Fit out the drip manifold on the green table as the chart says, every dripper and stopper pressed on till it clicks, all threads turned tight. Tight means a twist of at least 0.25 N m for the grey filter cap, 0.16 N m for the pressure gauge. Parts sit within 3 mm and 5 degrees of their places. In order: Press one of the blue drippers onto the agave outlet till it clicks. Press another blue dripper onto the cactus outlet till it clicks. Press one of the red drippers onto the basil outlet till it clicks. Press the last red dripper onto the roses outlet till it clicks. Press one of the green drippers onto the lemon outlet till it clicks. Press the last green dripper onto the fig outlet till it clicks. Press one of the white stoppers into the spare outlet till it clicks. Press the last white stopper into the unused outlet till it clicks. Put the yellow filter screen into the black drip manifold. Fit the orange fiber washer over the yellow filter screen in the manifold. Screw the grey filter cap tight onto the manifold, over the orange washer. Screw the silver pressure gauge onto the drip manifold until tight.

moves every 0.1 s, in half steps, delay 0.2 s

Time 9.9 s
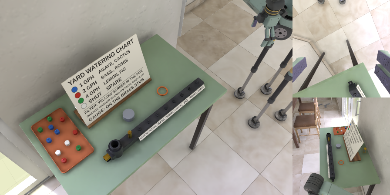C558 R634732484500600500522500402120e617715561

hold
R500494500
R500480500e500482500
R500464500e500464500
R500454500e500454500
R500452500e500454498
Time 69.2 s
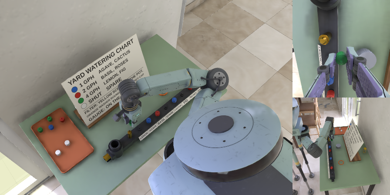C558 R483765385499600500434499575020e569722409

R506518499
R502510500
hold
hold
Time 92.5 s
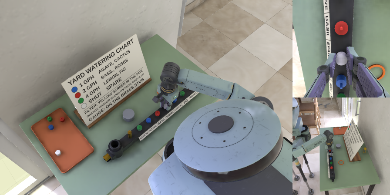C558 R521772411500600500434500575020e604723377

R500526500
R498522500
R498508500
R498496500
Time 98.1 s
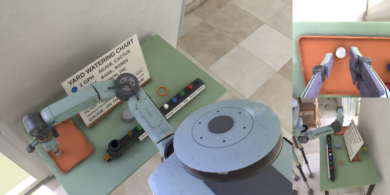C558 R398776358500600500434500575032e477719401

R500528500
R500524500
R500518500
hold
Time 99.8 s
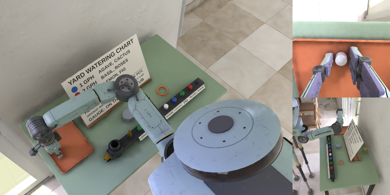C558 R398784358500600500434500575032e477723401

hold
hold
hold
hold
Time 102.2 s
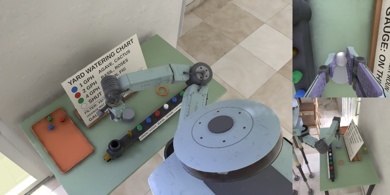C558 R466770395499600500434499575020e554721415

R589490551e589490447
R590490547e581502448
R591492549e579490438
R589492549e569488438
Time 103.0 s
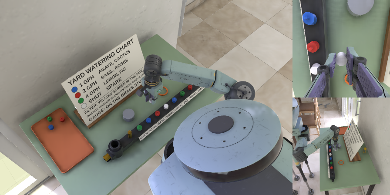C558 R506766417499600500434500575020e592723392

R589492549e532494452
R589492551e526482451
R589490549e520490461
R588490546
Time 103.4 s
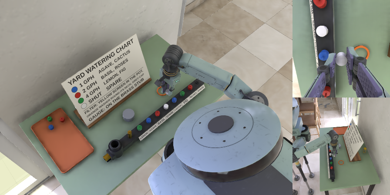C558 R526764428499600499434500575020e601721380

R591492549
R589498549e510492477
R584508546e503480480
R571518540e504496488
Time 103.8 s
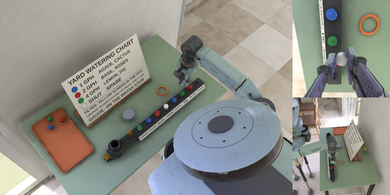C558 R546762439499600499434500575020e605722374

R550526528
R526528516
R507520505
R502512502
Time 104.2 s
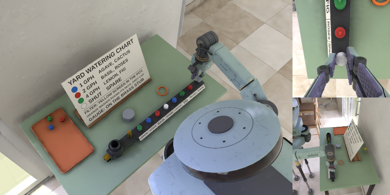C558 R562765447499600499434500575020e606721371

R502506500
R500502500
hold
hold
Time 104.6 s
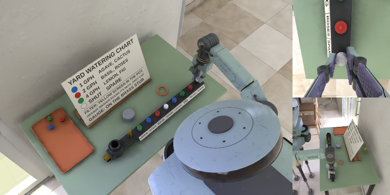C558 R563768448500600500434500575020e607722371

R498502498
R498506498
R500512498
R500518500
R500520500
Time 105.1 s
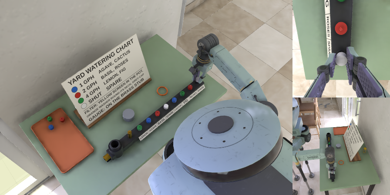C558 R563769448500600500434500575020e607723370

R500518500
R500520500
R500524500
R500526500
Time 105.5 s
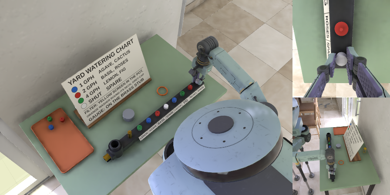C558 R563772448500600500434500575020e608724370

R498522500
R498508500
R498496500
R498492500
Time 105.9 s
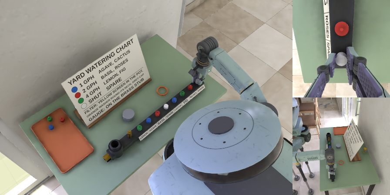C558 R563773448500600500434500575020e608725370

hold
hold
R498492500500500500524
hold
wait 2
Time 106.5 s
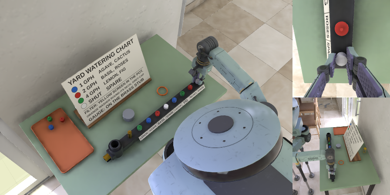C558 R563772448500600500434500575022e608724370

hold
hold
R500490500
R500470502
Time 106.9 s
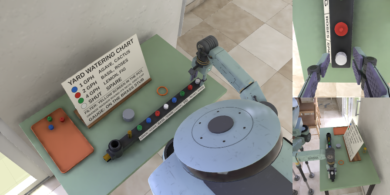C558 R563772448500600500434500575044e607724371

R485464518
R461476544
R441492566
R431502576
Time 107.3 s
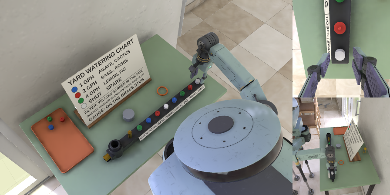C558 R562766449500600500434500575044e606722372

R429506580
R428508582
R428510582
R428510582
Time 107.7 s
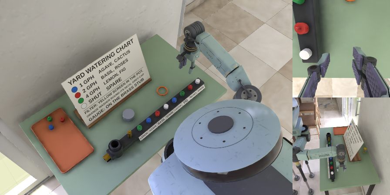C558 R547766465500600499434501575044e593721390

R429508580
R427508577
R423508577
R420506570
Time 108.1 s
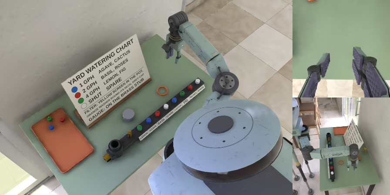C558 R531768483500600499434501575044e575722406

R411504563
R404502554
R401500537
R396496518
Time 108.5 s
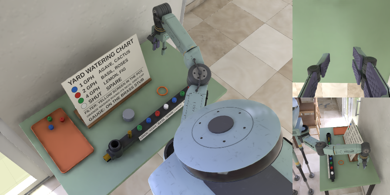C558 R513769498500600499434501575044e548725417

R393492499
R398488480
R407486463
R409484447
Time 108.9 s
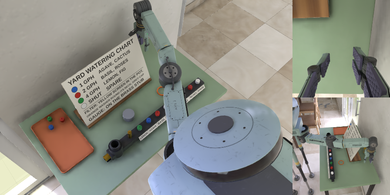C558 R490768502500600499434501575044e520726419

R412486439
R411486435
R417490438
R426500446
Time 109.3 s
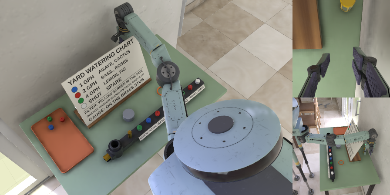C558 R470765491501600500434500575044e520723418

R444510459
R464518472
R482518487
hold
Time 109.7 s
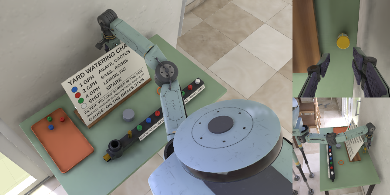C558 R454764479501600500434500575044e518722418

hold
hold
Re503488496
R500500500e504472490
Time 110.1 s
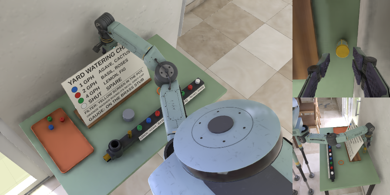C558 R452767477500600500434500575044e518723418

Re498462488
Re496462485
R500500500e495462483
Re490466484
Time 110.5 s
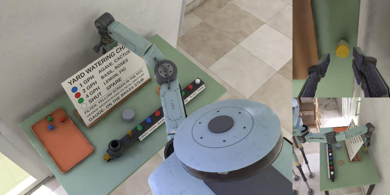C558 R452767477500600500434500575044e517718417

Re489466482
Re487466482
Re484470483
Re482474483
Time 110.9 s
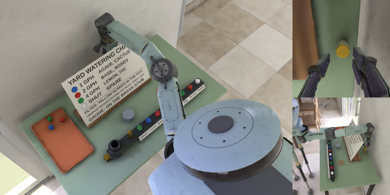C558 R452767477500600500434500575044e515710413

Re482476483
hold
hold
hold
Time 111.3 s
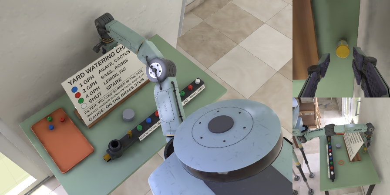C558 R452767477500600500434500575044e511704409

R496516499
R490530498e502520511
R492532499e508522511
R498526500e511516510
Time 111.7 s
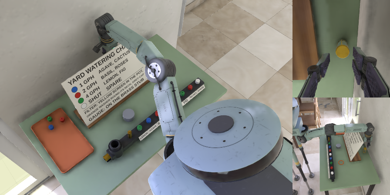C558 R452768477500600500434500575044e511704409

R500514500
hold
hold
hold
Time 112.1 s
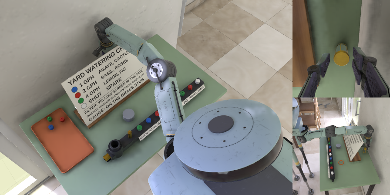C558 R451773477500600500434500575044e513708412

R500500500500500500481
hold
hold
hold
hold
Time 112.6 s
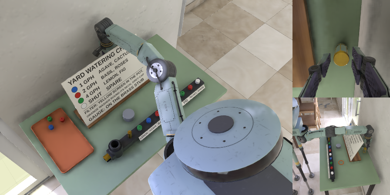C558 R451773477500600500434500575039e512708412

hold
R500490500
R498472500500500500495e502502500
R484462483e506500499
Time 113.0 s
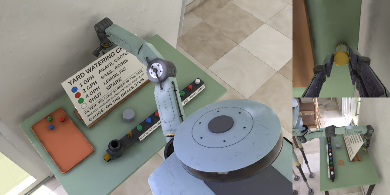C558 R451773477500600500434500575030e512708412

R464468460e504502501
R446476443e500506502
R434484431e493514505
R429490426e485520506
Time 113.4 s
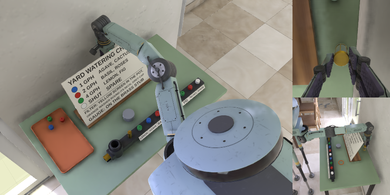C558 R447767473500600500434500575029e513708412

R429492426e475518502
R427490424
R425490421
R427490424e457510491
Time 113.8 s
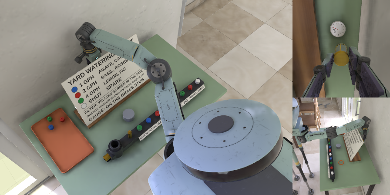C558 R432764457500600500434500575029e510711412

R429490426
R427492424
R429490424
R429490424
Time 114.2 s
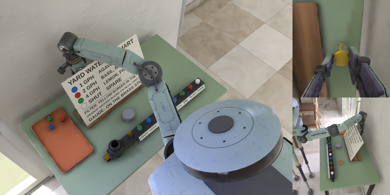C558 R416762440500600500434500575029e500712410

R429492426
R431492424
R434490421
R443486414
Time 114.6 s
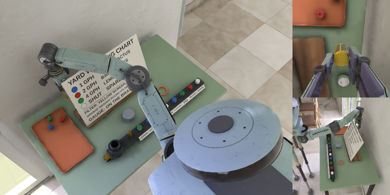C558 R400760423501600500434501575029e487711404

R458484410
R479482403
R507480404
R536480413e533488519
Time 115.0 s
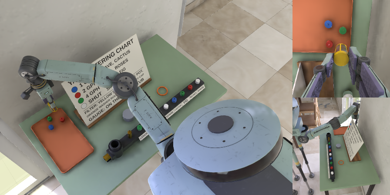C558 R388757404500600500434500575029e476711396

R563480425e549504538
R582480440e562498540
R592482454e571490536
R597484461e567504537
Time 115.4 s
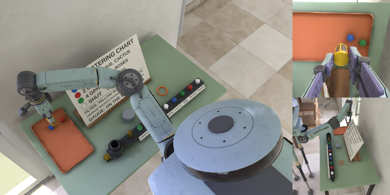C558 R395753385500600501434499575029e483708399

R598484467e569508535
R600486469e571498527
R600486469
R602484468
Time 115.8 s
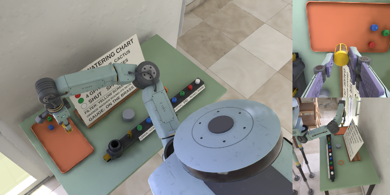C558 R415749375499600501434499575029e498707407

R602484470
R598486469
R600488469
R596494471
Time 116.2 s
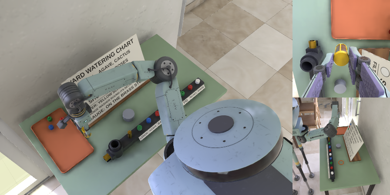C558 R437746368499600500434499575029e515705411

R585502473
R566510480
R538514490
R519514495
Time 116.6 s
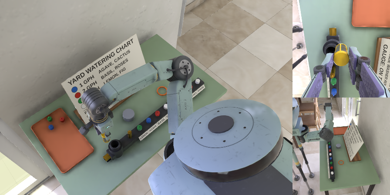C558 R458744362499600500434499575029e530705412

R509510497
hold
hold
hold
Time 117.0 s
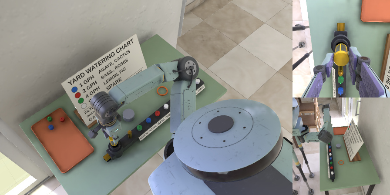C558 R463747360500600500434500575029e534707413

R500504500
R500506498
R500510500
R500514500
R500516500
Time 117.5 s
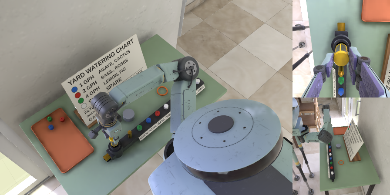C558 R463748360500600500434500575029e534707413

R502516500
R502518500
R500524500
R500530500
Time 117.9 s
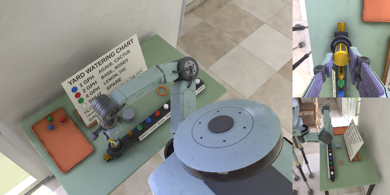C558 R464751360500600500434500575029e534708413

R500530500
R500530500
R500530500
R500532500
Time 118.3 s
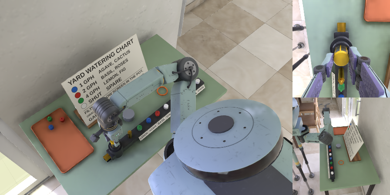C558 R464756360500600500434500575029e534710414

R500530500
R500518500
R500510500
hold
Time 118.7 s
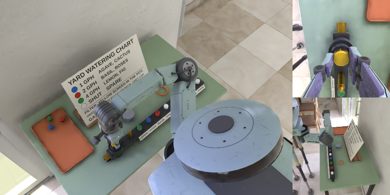C558 R464761360500600500434500575029e534712415

hold
R500508500500500500539
hold
hold
R500500500
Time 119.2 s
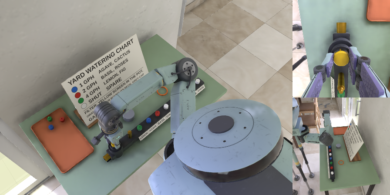C558 R464762360500600500434500575030e534712415

hold
hold
hold
hold
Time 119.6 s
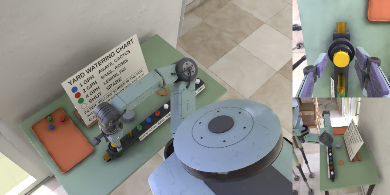C558 R464763360500600500434500575059e534713415

R500490502
R502470502
R509464522
R520474554
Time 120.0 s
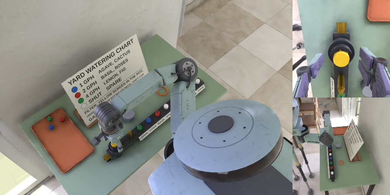C558 R463762360500600500434500575069e534712415

R530490580
R537500595
R543506598e592520484
R550512595e603494466
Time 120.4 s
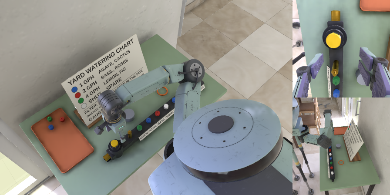C558 R467756370500600500434500575069e543716415

R557516590e595496463
R559522586e588498459
R561524585e580502458
R564524583e568520466
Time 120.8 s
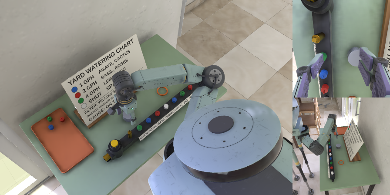C558 R478758391500600499434501575069e564719410

R562524581e560516465
R564526581e555504460
R566526579e548510465
R568528580
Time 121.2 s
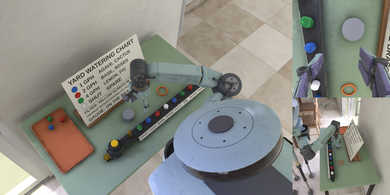C558 R492764410500600499434501575069e580721402

R568530580e535514473
R565530577e529498472
R561532573e522502479
R553536563
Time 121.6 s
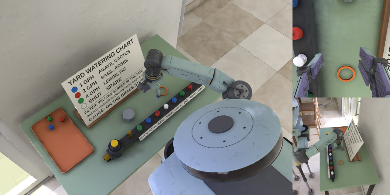C558 R507770427500600499434501575069e589725395

R539538547
R524534528
R510522514
hold
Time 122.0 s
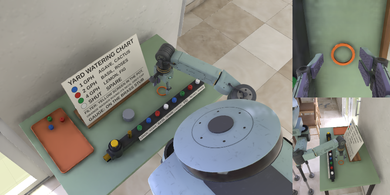C558 R519778441500600499434501575069e593728392

hold
hold
hold
R494512499
